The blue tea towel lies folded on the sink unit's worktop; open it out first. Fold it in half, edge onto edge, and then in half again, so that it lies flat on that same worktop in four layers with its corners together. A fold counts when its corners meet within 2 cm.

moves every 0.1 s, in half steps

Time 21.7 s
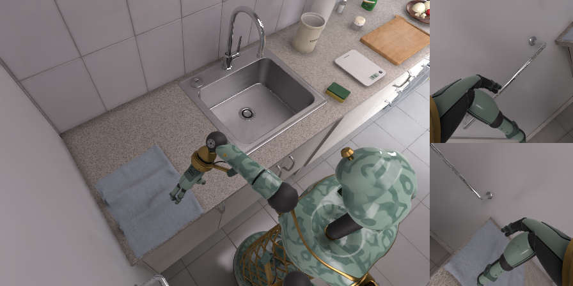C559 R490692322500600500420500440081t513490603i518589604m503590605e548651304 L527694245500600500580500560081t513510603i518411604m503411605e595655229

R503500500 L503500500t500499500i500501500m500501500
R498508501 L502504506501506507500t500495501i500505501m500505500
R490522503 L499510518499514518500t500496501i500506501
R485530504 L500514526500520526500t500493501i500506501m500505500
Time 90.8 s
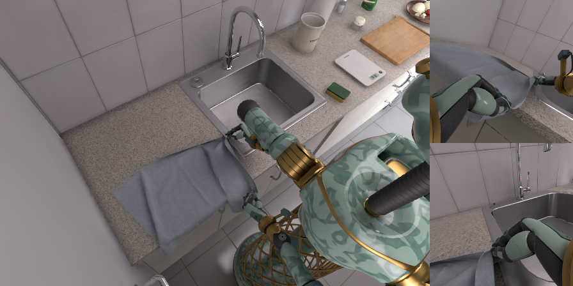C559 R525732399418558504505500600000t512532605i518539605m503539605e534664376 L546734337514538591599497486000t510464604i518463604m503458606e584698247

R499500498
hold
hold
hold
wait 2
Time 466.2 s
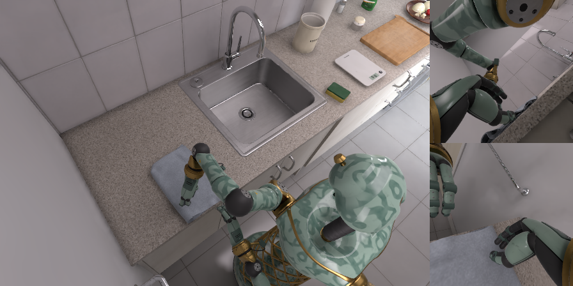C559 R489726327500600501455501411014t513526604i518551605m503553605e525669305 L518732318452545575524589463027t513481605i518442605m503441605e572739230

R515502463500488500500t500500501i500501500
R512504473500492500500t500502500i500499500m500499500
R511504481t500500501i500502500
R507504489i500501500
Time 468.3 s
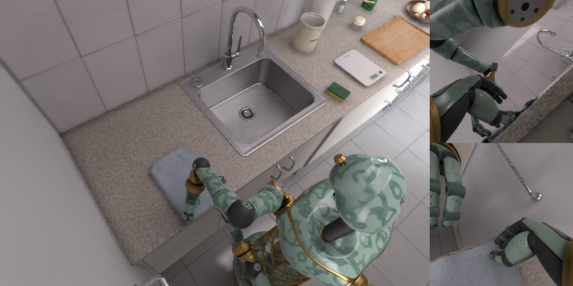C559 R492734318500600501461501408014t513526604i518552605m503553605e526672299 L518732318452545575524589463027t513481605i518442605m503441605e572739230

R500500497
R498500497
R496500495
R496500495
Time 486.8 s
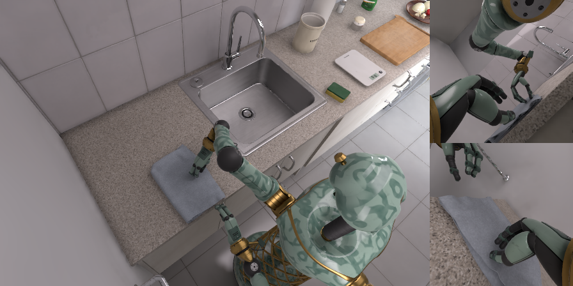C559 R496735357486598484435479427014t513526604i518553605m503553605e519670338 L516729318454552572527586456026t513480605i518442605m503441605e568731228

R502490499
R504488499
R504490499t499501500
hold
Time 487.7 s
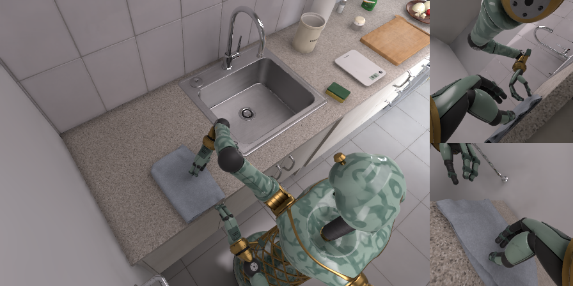C559 R496732357487598484435479427025t513521605i518558606m503558605e520669337 L516729318454552572527586456026t513480605i518442605m503441605e568731228

R497492500t500474500i500526500m500524501
R492492499505500496500t500478499i500522499m500522500
R487492500508502494500t500485499
R482492499509504493500m500508499
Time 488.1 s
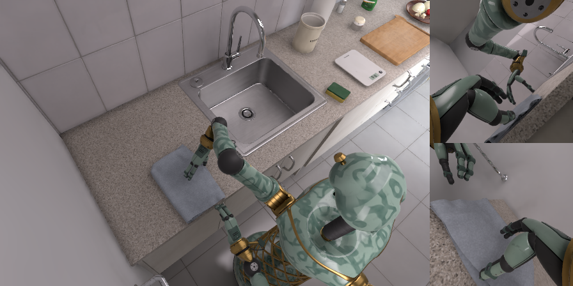C559 R493731357489599487434483426079t513494604i518586605m503585606e520669335 L516729318454552572527586456026t513480605i518442605m503441605e568731228

R479490499509504493500
R479492499509504493500
R482494499508504494500
R484496499506504495500
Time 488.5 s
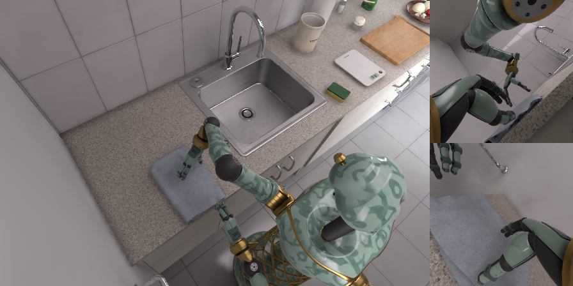C559 R488729357495600494431492428081t513491604i518587605m503588605e518670330 L516729318454552572527586456026t513480605i518442605m503441605e568731228

R486498498
R487500500503502498500
R487502500503502498500
R489502499503500498500
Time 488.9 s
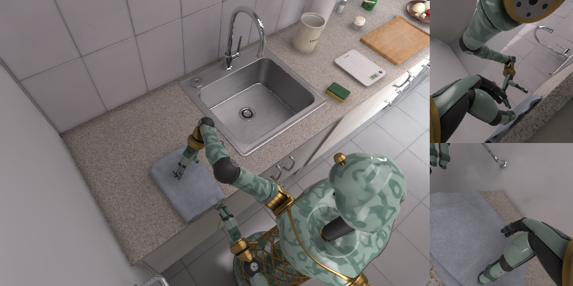C559 R485729358497600497430496429081t513491604i518587605m503588605e517671329 L516729318454552572527586456026t513480605i518442605m503441605e568731228

R492502499503500498500
R492504499503502498500
R492506499503502498500
R494508499
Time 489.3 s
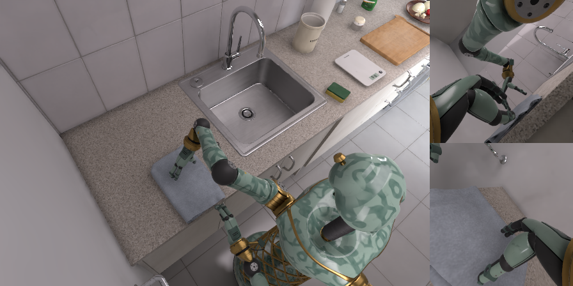C559 R482730357500600500430500429081t513491604i518587605m503588605e516673328 L516729318454552572527586456026t513480605i518442605m503441605e568731228

R500510500
R503510500
R502512499
R503514498
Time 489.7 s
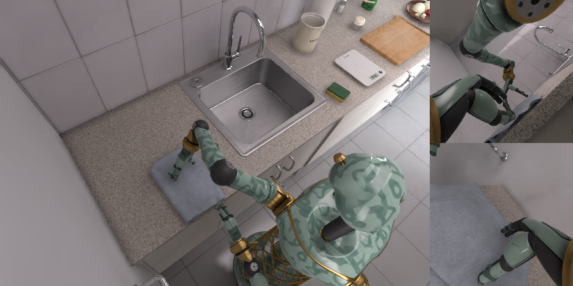C559 R481733358500600500429500429081t513491604i518587605m503588605e515674329 L516729318454552572527586456026t513480605i518442605m503441605e568731228

R504514499
hold
hold
hold
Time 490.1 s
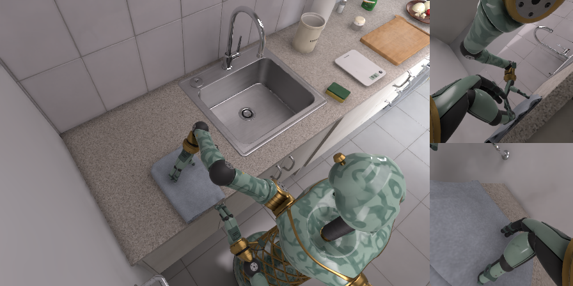C559 R482735358500600500429500429081t513491604i518587605m503588605e514674329 L516729318454552572527586456026t513480605i518442605m503441605e568731228

R502502499
R502508499
R504512499
R504508499
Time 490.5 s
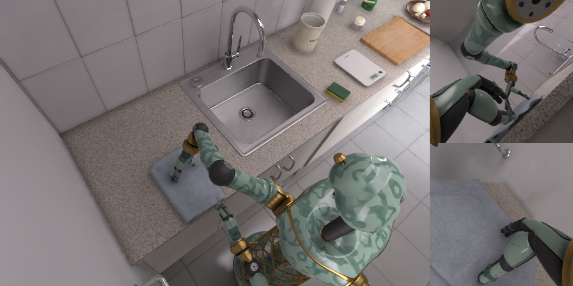C559 R481736357500600500429500429081t513491604i518587605m503588605e514675329 L516729318454552572527586456026t513480605i518442605m503441605e568731228

R503506500
hold
R501504502
R499504506
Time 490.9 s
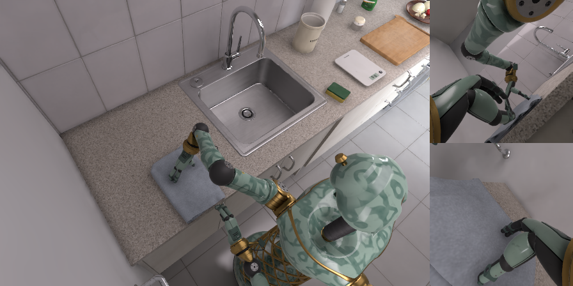C559 R481736358499600500430499429081t513491604i518587605m503588605e514675329 L516729318454551572527586456026t513480605i518442605m503441605e568731228

R496504508
R493504513m500499501
R491504517
R490504520
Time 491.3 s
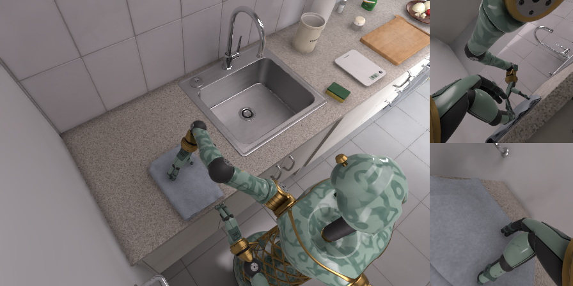C559 R479736360499600499430499429081t513491604i518587605m504589605e513677332 L516729318454551572527586456026t513480605i518442605m503441605e568731229

R490504520
R489504519
R491506515
R494506512m498498500
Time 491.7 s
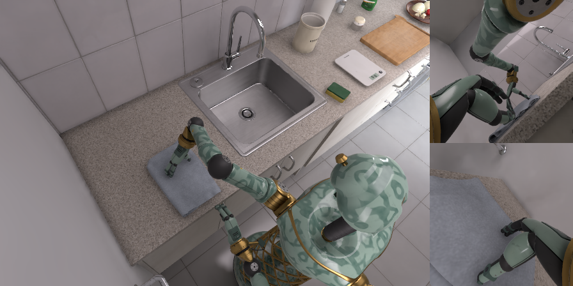C559 R477736363499600499430499429081t513491604i518587605m505589605e513678336 L516729318454551572527586456026t513480605i518442605m503441605e568731229

R497504510
hold
Rt499500500m499498501
Rt498500499m499498501
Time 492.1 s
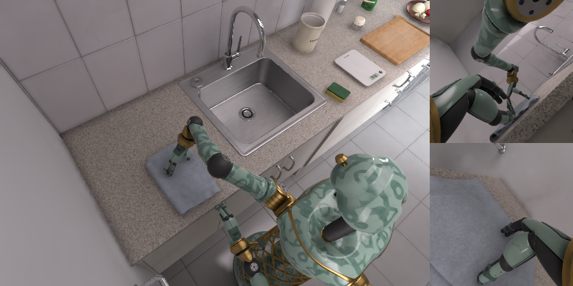C559 R476736364499600499430499429081t513491604i518587605m504588605e512679337 L516729318454551572527586456026t513480605i518442605m503441605e568731229

hold
R503498500500500500500
R503492500502500499500
R504486502t500502500m499498501
